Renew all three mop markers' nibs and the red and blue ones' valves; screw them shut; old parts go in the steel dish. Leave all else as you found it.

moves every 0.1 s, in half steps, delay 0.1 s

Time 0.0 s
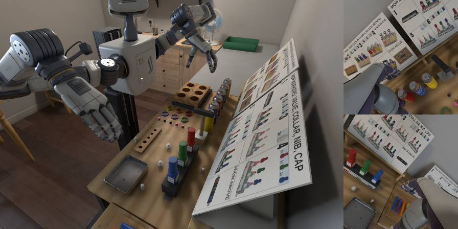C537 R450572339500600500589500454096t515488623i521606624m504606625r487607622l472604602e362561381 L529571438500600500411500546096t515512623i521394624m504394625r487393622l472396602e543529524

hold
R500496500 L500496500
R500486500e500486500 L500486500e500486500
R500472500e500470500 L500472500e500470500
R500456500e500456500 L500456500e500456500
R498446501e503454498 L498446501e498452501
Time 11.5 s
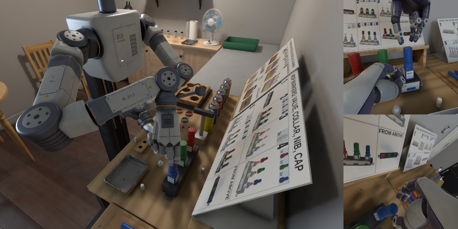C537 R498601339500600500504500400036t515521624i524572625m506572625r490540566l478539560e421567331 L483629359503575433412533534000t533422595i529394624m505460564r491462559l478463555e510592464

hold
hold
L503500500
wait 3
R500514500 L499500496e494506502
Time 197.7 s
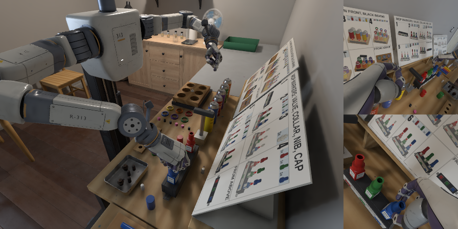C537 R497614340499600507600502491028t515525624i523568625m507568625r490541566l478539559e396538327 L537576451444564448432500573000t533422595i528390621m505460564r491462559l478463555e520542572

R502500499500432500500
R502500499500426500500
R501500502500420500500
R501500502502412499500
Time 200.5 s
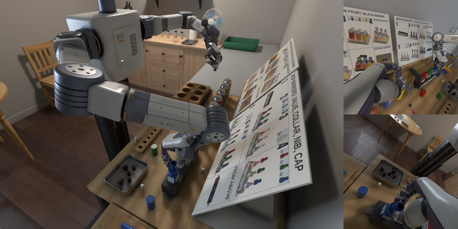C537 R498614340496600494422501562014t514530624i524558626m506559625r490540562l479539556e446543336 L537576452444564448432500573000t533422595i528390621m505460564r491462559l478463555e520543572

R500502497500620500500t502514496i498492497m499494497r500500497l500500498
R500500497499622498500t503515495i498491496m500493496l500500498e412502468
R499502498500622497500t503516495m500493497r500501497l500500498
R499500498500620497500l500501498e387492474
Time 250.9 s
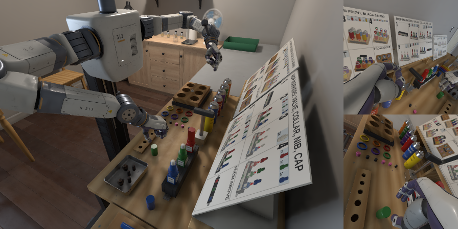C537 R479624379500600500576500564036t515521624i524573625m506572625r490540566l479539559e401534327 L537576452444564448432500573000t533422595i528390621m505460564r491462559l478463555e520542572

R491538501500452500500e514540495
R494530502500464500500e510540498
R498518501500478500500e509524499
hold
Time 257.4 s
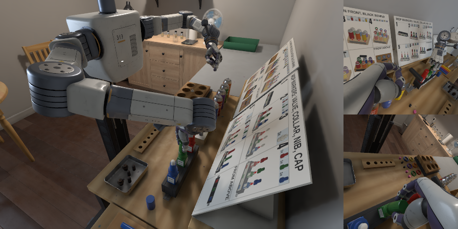C537 R507610357501600496491504600021t515526624i524562625m506562625r490543556l478542551e435540331 L537576451444564448432500574000t533422595i528390621m505460564r491462559l478463555e520542572

R500500500500622497500
R500498500500612497500e423464490
R498498501500594497500
R501498502500582500500
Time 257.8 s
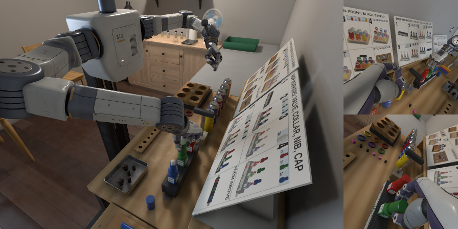C537 R507610357497600496565504576021t515526624i524562625m506562625r490543556l478542551e418536327 L537576451444564448432500574000t533422595i528390621m505460564r491462559l478463555e520542572

R501500502500574500500e482462503
R501500502500570500500e487472502
R498500501502566499500e487500499
R498502501502566499500e488522496
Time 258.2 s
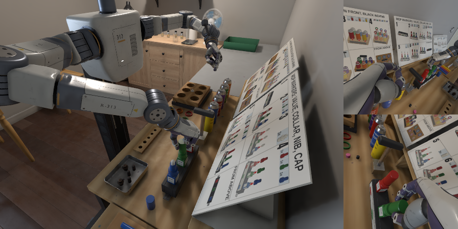C537 R507610357496600498594505534021t516526624i524562625m506562625r490543556l478542551e414529328 L537576451444564448432500574000t533422595i528390621m505460564r491462559l478463555e520542572

R500500500500572500500
R502500499497580500500
R502500499499586498500
R502500499499598498500
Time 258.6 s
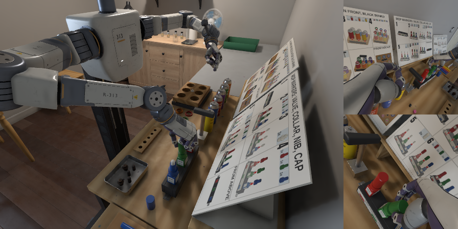C537 R506610357495600500599504488021t516526624i524562625m506562625r490543556l478542551e413533327 L537576451444564448432500574000t533422595i528390621m505460564r491462559l478463555e520542572

R502500499500612500500e581502512
R502500499500620500500
R503500500498624501500e610500525
R501502502500624503500
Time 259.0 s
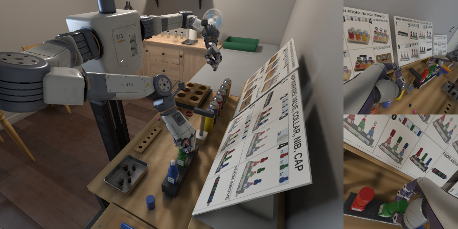C537 R507610357498600503567504426021t516526624i524562625m506562625r490543556l478542551e426534329 L537576451444564448432500573000t533422595i528390621m505460564r491462559l478463555e520542572

R500500500500622503500e600512535
R498502501500606503500
R498500501500586503500t502512498i498493498m500493498
R498500501500552503500t501504499i499497499m500497499
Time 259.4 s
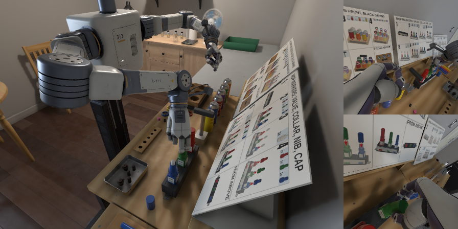C537 R507610357501600504495504400021t515527624i524562625m506562625r490543556l478542551e444537334 L537576451444564448432500574000t533422595i528390621m505460564r491462559l478463555e520542572

Rt500499500i500501500m500501500
Rt500497500i501503500m500503500
Rt500496500i500505500m500505500
R500500500500500500500t500495500i500508500m500509500r500498503l500499501
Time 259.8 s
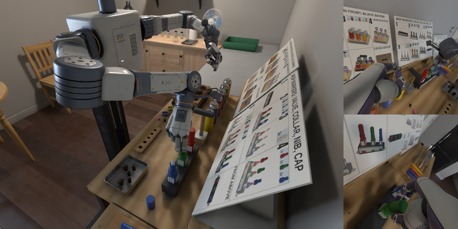C537 R507610357501600504473504404025t516524624i524564625m506564625r490543556l478542551e448539336 L537576451444564448432500574000t533422595i528390621m505460564r491462559l478463555e520542572

Rt500498500m500507500r500498506l501498505
Rr500499504l500499504
Rr500499506l501498504
R500500500500498500500l501498503
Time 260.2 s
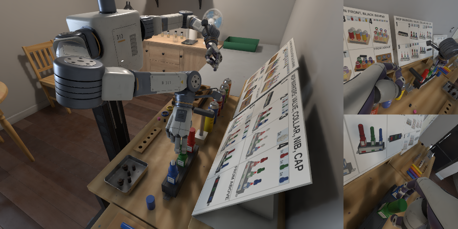C537 R507610357501600504472504404036t515521624i524572625m506572625r490541561l478540555e448539336 L537576451444564448432500574000t533422595i528390621m505460564r491462559l478463555e520542572

R500500500500488500500r500500504l501499503e497488500
R500500500500466500500
R500500500500438500500
R498500501500408500500l500501501
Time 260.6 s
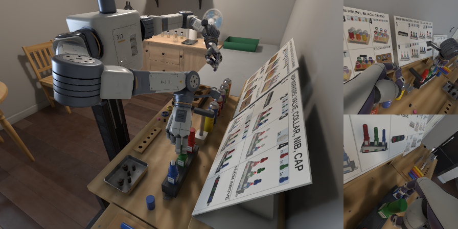C537 R507610357500600503481503402036t515521624i524572625m506572625r490540565l479538558e447537336 L537576451444564448432500573000t533422595i528390621m505460564r491462559l478463555e520542572

R500500500500388500500e416484466
R499500498500378500500l500500501
R500500500500376500500e391488469
R498500501502376499500
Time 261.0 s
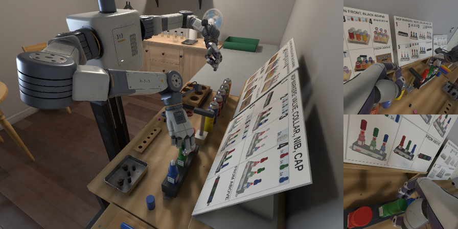C537 R507610357497600503548504412036t515521624i524572625m506572625r490540566l479539559e433535330 L537576451444564448432500574000t533422595i528390621m505460564r491462559l478463555e520542572

R501498502502384499500
R500500500502396499500e428488491
R500500500502408499500
R500500500502416499500e477476502
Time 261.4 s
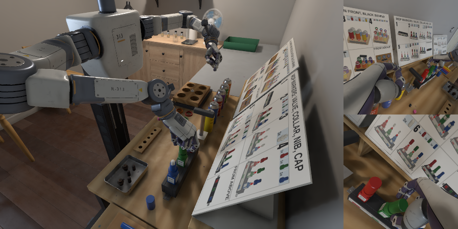C537 R506611358495600500598505478036t515521624i524572625m506572625r490540566l479539560e414533327 L537576451444564448432500573000t533422595i528390621m505460564r491462559l478463555e520542572

R502498499502424499500
R503498498502430499500e497502500
R502498499502432499500e498528497
R500500500502426499500e502542496
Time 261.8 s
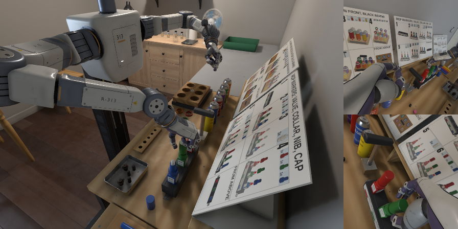C537 R506610358496600498597505523036t515521624i524572625m506572625r490540566l479539560e413531327 L537576451444564448432500573000t533422595i528390621m505460564r491462559l478463555e520542572

R499500498500422500500
R500500500500416500500
R501500502500402500500
R501502502502388499500
